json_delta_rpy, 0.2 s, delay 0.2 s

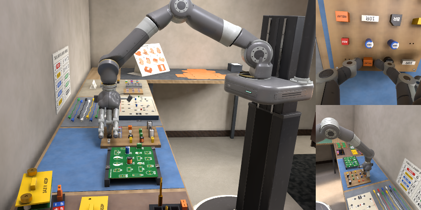R 666 -220 26, 1 3 -100, 34 94 3, 26, tips 0 -26 176, 30 125 157, 0 24 179, -30 118 163. Base. Camera 1043 994 518, -43 -85 -29, -90 44 3

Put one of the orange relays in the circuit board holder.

{"arm": {"ring": {"ring_x": 0.0, "ring_y": 0.6, "ring_z": 0.1}}}
